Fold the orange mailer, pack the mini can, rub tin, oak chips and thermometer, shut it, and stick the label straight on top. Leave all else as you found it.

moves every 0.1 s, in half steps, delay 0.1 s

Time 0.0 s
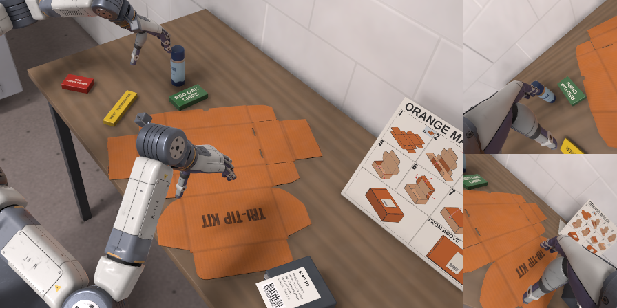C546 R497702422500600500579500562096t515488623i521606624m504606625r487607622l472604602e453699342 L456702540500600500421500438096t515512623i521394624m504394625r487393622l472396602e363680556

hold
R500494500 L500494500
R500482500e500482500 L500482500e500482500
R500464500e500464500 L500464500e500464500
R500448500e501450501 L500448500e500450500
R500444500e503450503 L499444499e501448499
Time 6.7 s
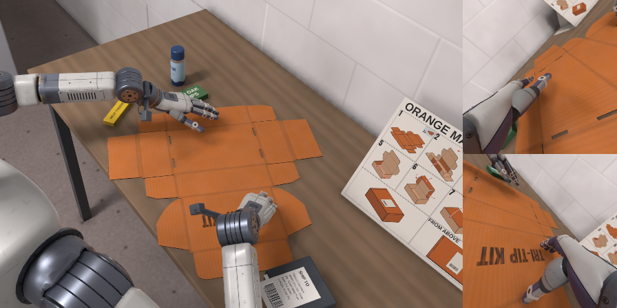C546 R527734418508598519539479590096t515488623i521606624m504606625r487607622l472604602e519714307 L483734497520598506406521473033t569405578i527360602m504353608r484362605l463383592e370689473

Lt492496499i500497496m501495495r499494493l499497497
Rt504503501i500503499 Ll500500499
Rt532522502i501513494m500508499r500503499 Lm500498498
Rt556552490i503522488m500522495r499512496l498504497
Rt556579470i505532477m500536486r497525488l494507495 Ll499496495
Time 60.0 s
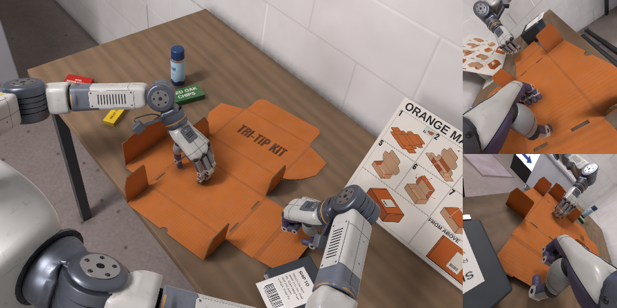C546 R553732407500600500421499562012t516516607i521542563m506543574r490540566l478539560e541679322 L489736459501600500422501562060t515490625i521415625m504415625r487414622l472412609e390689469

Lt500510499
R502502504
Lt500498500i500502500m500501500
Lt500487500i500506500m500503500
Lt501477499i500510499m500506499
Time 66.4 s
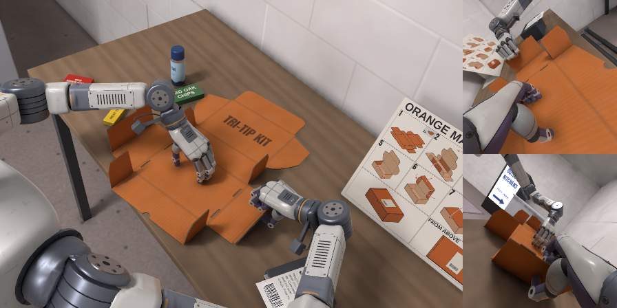C546 R530730425462587531432450554013t516515607i521542564m506543574r490541562l478539560e537694325 L488736459501600500421501562070t515497624i521412626m504412625r487410622l472409608e390689469

R493546505472500469500i500500499
R496552502473500470500
R503530497484498488500r500499504e506488508
R511498488499498510500
R523464481507498522500
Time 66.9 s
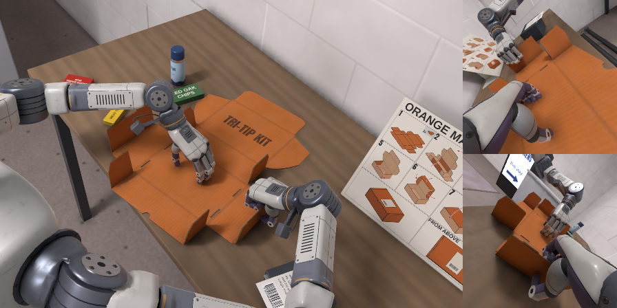C546 R530733425482597518424475560012t516516607i521542563m506543574r490541559l478539557e539689327 L488736459501600500421501562070t514496624i521412626m504411625r487410622l472409608e390690469

R533436473509500519500
R545416466r500500501
R553414460500500500500
R543438468
R522470485
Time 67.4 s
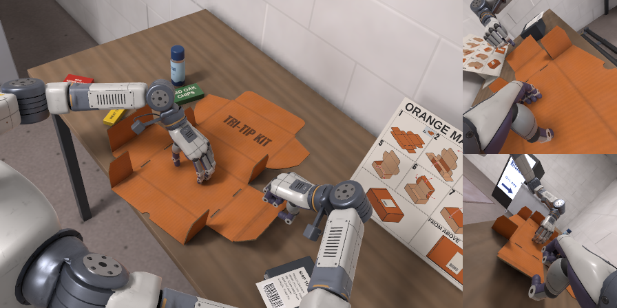C546 R539716417473594522427465558012t516516607i521542563m506543574r490540564l478539560e540684322 L488736459501600500422501562070t515497624i521412626m504411625r487410622l472409608e390690469

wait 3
R501502501
hold
R504502501
hold
hold
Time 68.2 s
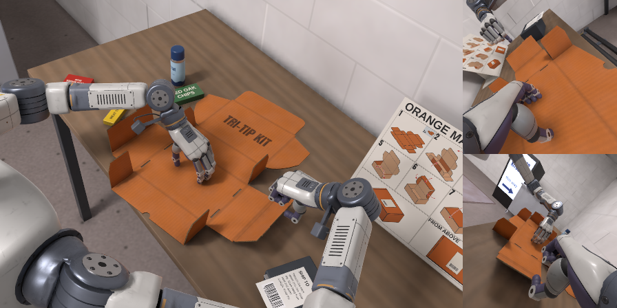C546 R541714416473594522426465558012t516516607i521542563m506543574r490540564l478539560e541683321 L488736459501600500422501562070t515497624i521412626m504411625r487410622l472409608e390690469

hold
R503514500501502501500 L500482500
R504526498502502504500 L499454501
R504534496502502504500 L493430507499500499500t500500501i500499500m500499500
R501532496504502504500 L482430513497500497500t500501500
R497530500e497506494 L460432531494500495500
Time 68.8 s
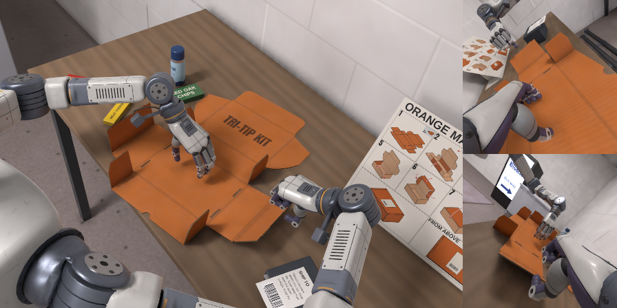C546 R541718416471593523428463559012t516516607i521542563m506543574r490540564l478539560e540684321 L488729460501600500422501562069t515495624i521412626m504411625r487410622l472409608e389687471

R496528504503502503500 L438438549494502492500
R495526506502500504500 L425440561493502490500e424482520
R493526505502500504500 L422444561491502489500e424482517
R494516503 L423450560490502491500
L423462560490502491500
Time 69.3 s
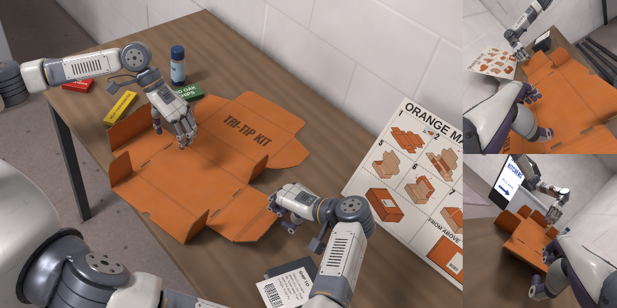C546 R540725417469592525429460558012t516516607i521542563m506543574r490540564l478539560e539687321 L474714470508600494422510562070t515496624i521411626m504411625r487410622l472409608e375682475

L423480563490500488500
L423498563490500488500
L428510561490500488500
L438520552490500491500
L460540534493500493500e471514493
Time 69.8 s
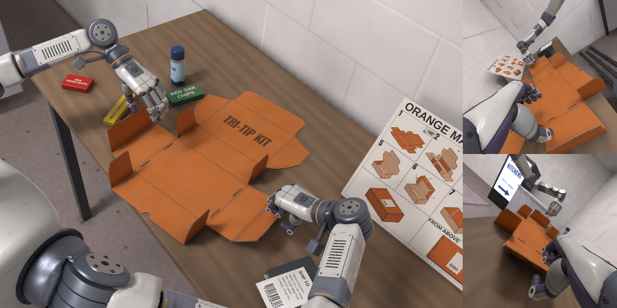C546 R540726417469591526430460558012t516516607i521542563m506543574r490540564l478539560e539687321 L456709485518597486425523562070t515496624i521411626m504410625r487410622l472409608e360684475

L481562515
L499576501
L504582496500500500500
L508570494
L507558493
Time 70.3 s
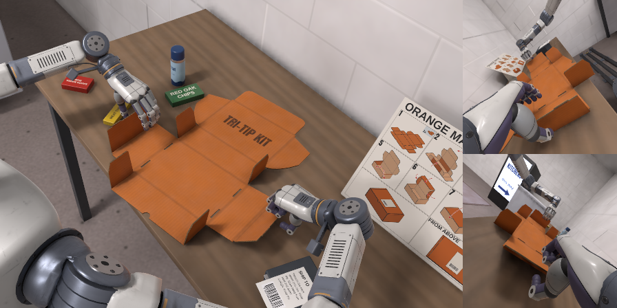C546 R540726417469591526430460558012t516516607i521542563m506543574r490540564l478539560e539687321 L451723489521596482426528561070t515496624i521411626m504410625r487410622l472409608e356690473

L508542494
L510534493
L507520495
hold
hold
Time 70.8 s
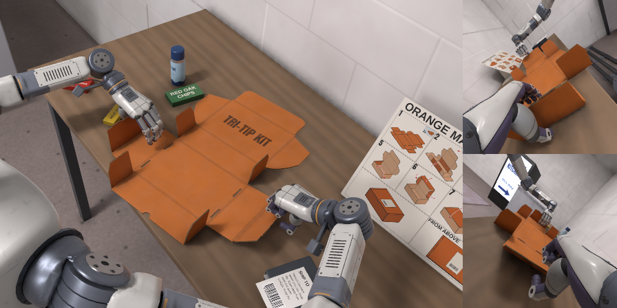C546 R540726417469591526430460558012t516516607i521542563m506543574r490540564l478539560e539687321 L453734487522596482426528561070t515496624i521411626m504410625r487410622l472409608e358694471

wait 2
L501500499
L501502499
R499498499
hold
R500500500
hold
R499500501
R492500509501500501500 L503502497
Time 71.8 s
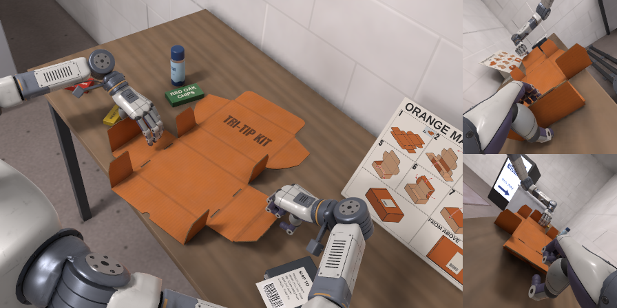C546 R540725417469591526430460558012t516516607i521542563m506543574r490540564l478539560e539687321 L453734487521596483425528561070t515496624i521411626m504410625r487410622l472409608e358694471

R484496515503498503500 L504502496t500499500
R477488519507498510500 L505502494
R474476522513500515500 L507502495t500499501
R474470522518500522500
R471466525522500526500 Lt500498501
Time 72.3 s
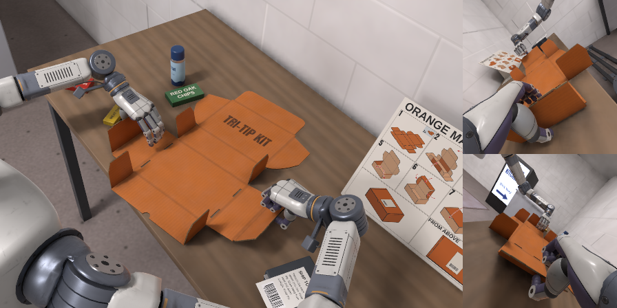C546 R536723420463588530432453556012t516516607i521542563m506543574r490540564l478539560e539689322 L454734486521596483425528561071t515497624i521411626m504410625r487410622l472409608e359695471

R467474530522500529500
R462482533521500527500
R456496536516500521500 Lt500497500
R455510537512500514500 Lt500496500
R456528536503500503500
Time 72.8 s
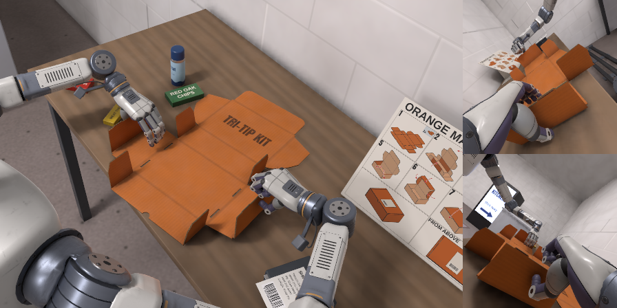C546 R527717428447572543444431546012t516516607i521542563m506543574r490540564l478539560e536696325 L454734486521596483425527561071t515497625i521411626m504410625r487410622l472409608e359695471

R463542531493500493500
R471550525484500482500
R478552518481500477500 Lt500496499
R485546513478500471500
R489542509475500469500 Lt500496499
